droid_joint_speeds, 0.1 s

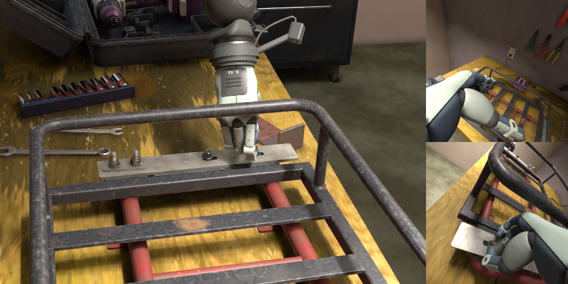R joints 132 14 5 96 -21 -24 -42, 526 -138 977, -20 7 -98, 66 75 -8, 9, tips 14 24 90, 15 55 91, 5 36 62, -8 34 55. L joints 158 49 66 103 57 -16 31, 517 159 1351, 33 -78 -53, -86 -48 17, 81, tips 13 10 103, 18 -89 104, 3 -89 105, -11 -90 102. Torso joints 756. Camera 1046 505 1470, -50 -71 -50, -83 56 2

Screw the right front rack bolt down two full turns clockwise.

[-0.06, 0.01, -0.01, -0.10, -0.05, -0.11, -0.08, 0.92, -0.001, 0.029, 0.000, 0.000, -0.030, 0.001, 0.000, 0.000, 0.000, 0.000, 0.000, 0.000, 0.00, 0.00, 0.00, -0.01, 0.00, 0.00, 0.00, 0.00, 0.000, 0.000, 0.000, 0.000, 0.000, 0.000, 0.000, 0.000, 0.000, 0.000, 0.000, 0.000, 0.000]
